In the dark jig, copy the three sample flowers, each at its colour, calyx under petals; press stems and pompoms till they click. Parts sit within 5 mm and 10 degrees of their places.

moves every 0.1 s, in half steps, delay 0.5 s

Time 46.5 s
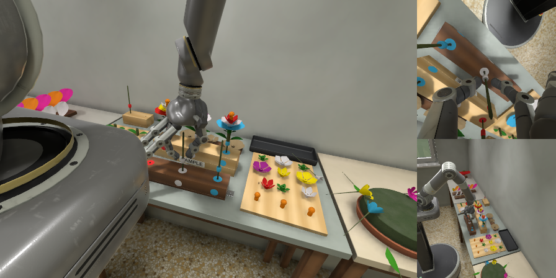C529 R488579377492600496409491459019t500478676i530625657m500520677r470625657e507426329

Rt500504500m500496500
Rt500504500
Rt500504500m500496500
Rt500501499m500497499
Rt500504498i500496503m500492496r500496503
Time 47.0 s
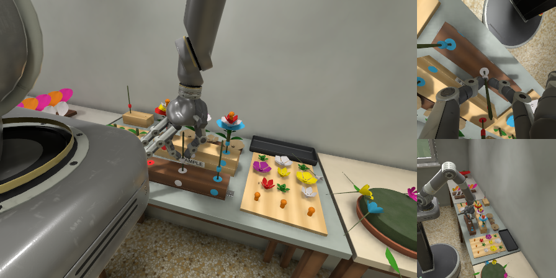C529 R488579377492600496409491459007t500484676i530625657m500514678r470625657e507426329

Rt500507496i500493506m500487493r500493506
Rt500508496i500493506m500487494r500493506
R500508500t500509496i500492506r500492506
R500514500t500508497i500492506r500492506
R500518500i500492506r500492506
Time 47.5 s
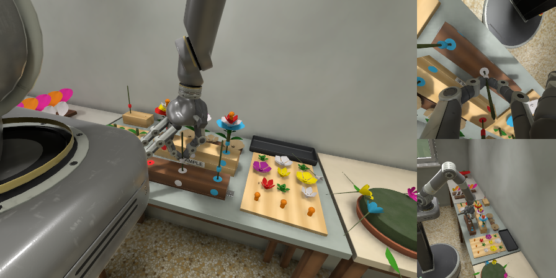C529 R488579377492600496409491459002t500486676i530624657m500512678r470624657e507426329

R500522500i500492505r500492505
R500528500i500492505r500492505
R500532500i500493504m500488496r500493504
R499532498t500502500i500494503m500493500r500494503
R499532498i500499500m500494500r500499500
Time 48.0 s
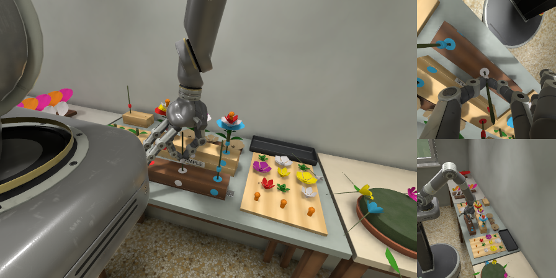C529 R488581377492600497409492459000t500488675i530613666m500510677r470613666e507427330

Ri500503498r500503498
Ri500506496r500506497
R499530498i500506497r500506497
R499520498
R499508498
R499496498i500501499r500501499
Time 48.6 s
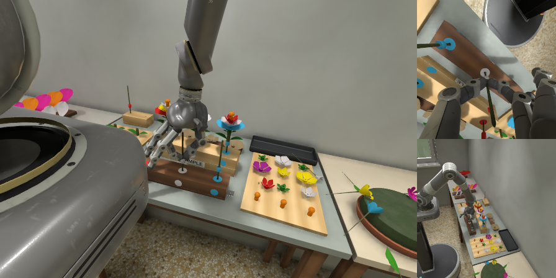C529 R488581377492600497409492459000t500489674i530602673m500512675r470602673e508428331

R499488498
R497490499t500504499m500493498
Rt500506498i500499501m500492497r500499501
R500498500t500507497i500496502m500492497r500496502
Rt500508497i500494503m500491497r500495503
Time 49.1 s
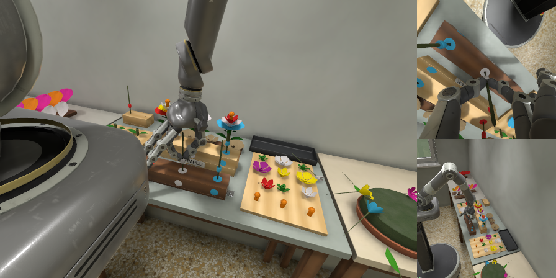C529 R489581377492600497409491459000t500488674i530609669m500512676r470609669e508428330

Rt500509497i500495503m500490496r500496502
Rt500509496i500494503m500488495r500494503
R500496500t500510496i500493504m500487495r500493503
Ri500493504r500493504
hold
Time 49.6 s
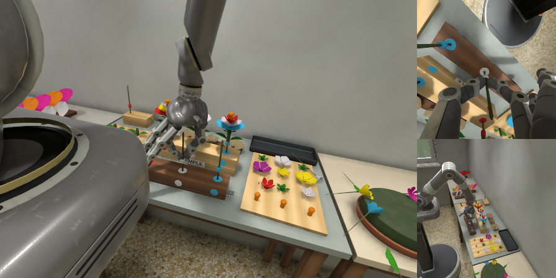C529 R488580377492600496409491459001t500486676i530609669m500510677r470608669e507427329

Ri500496502m500487494r500496502
hold
hold
Rt500505498i500500499m500493497
Rt500500499i500501500m500499500r500502499
